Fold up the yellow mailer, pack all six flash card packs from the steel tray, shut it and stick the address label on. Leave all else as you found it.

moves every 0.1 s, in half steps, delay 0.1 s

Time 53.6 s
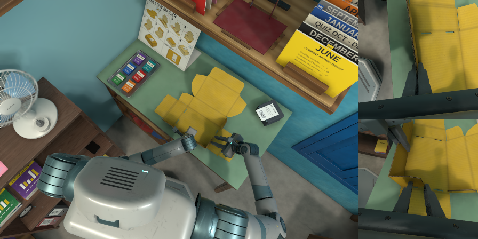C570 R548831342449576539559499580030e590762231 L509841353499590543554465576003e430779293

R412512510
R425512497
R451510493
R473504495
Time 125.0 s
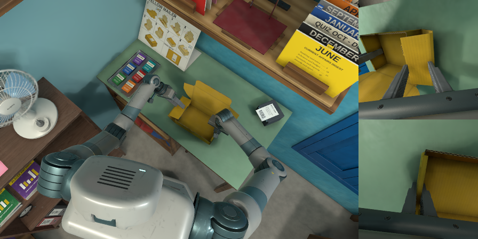C570 R555840354501600500418501557009e592747282 L502824391553583485430553547052e423765329

L543518466
hold
L521522480496502493500
hold
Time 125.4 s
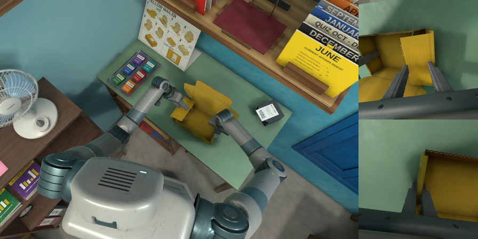C570 R556840354501600500418501557009e592747282 L506823388545589490425543550051e426766326

hold
hold
hold
hold
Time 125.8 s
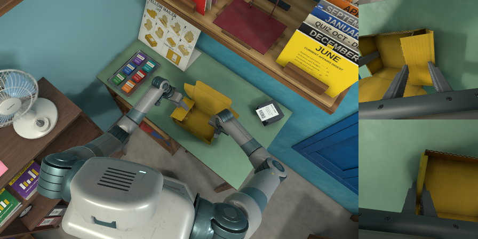C570 R556840354501600500418501557009e592747282 L506823388545589490426543551051e426766326

hold
L506504491
L496484498495500492509
L481456507493500488500
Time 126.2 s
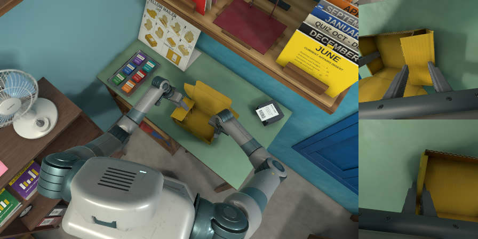C570 R556840354501600500418501557009e592747282 L506823388545589490426544551051e426766326

L465436520490500485500
L443442533485500476500
L430466542481500470500
L428502540481500470500
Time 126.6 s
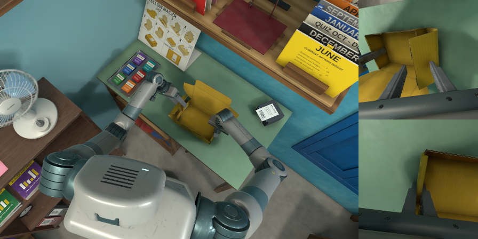C570 R555840355500600500418500557009e592747282 L501815392552584484430552548060e423765329

L440530536483500473500
L460556523488500481500
L475570513
L489558505
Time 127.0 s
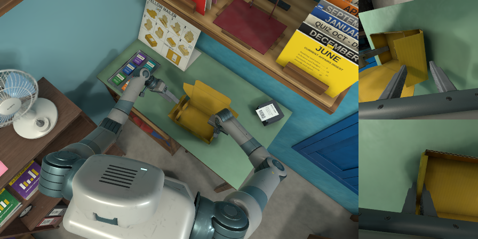C570 R555840355500600500418500557009e592747282 L492820397563574477438566543060e418762334

L496534500
hold
hold
hold
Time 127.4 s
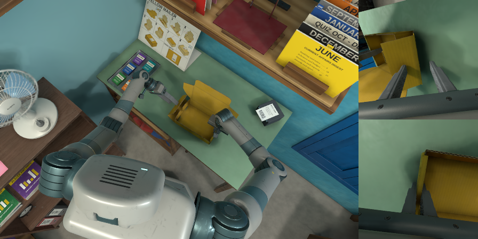C570 R555840355500600500418500557009e592747282 L491826398564573476439567542060e419761335

hold
hold
hold
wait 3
L516504488
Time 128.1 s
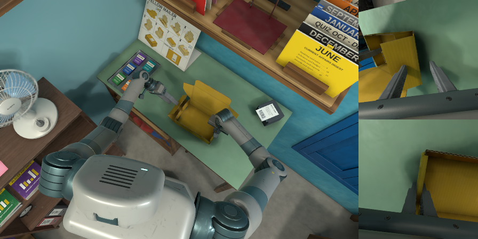C570 R555840355500600500418500557009e592747282 L491827398564574477439567542060e419762335

L531510478
L544510468
L547504466503498501500
L549496465505498504500
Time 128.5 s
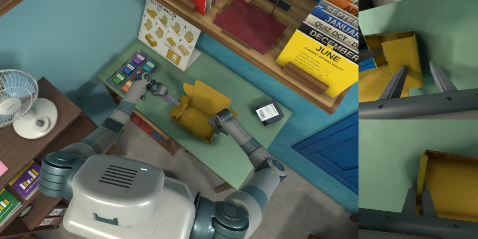C570 R555840355500600500418500557009e592747282 L495828395564574477439567542060e420763333

L549490465505498508500
L545486467509500514500e530514472
L545486470512500519500
L540490470516500525500
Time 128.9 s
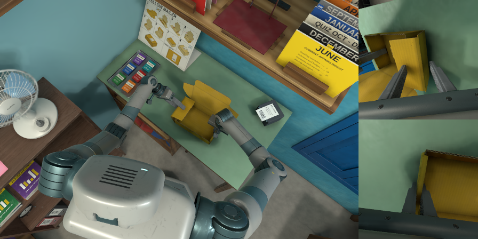C570 R555840355500600500418500557009e592747282 L502827390561577479436563544060e423766328

L536492475520500528500
L526494481517500523500
hold
hold
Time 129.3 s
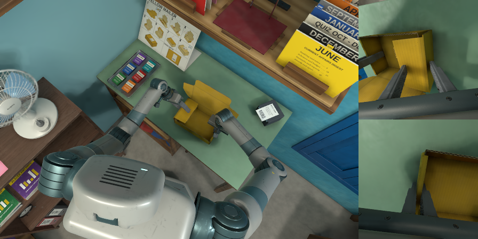C570 R555840355500600500418500557009e592747282 L508826386550586487428549549060e427767324

hold
hold
hold
L499500498503500505490
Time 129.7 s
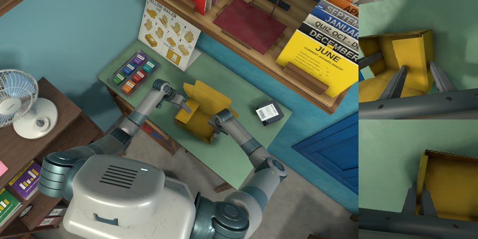C570 R555840355500600500418500557009e592747282 L509826386548587489427546550060e428768323

L497506502511500517500
L497512502519502526500
L498514501521500529500
L499512498521500529500
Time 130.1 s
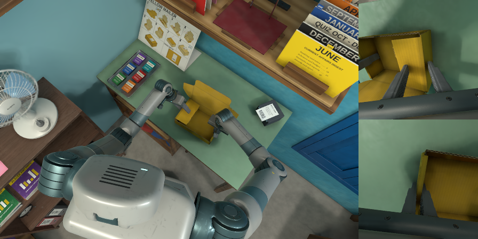C570 R555840355500600500418500557009e592747282 L509827386542591492424539552050e429767323

L501512497518500529500
L501512497517500527500
L501512497517500527500
L499510498519500526500
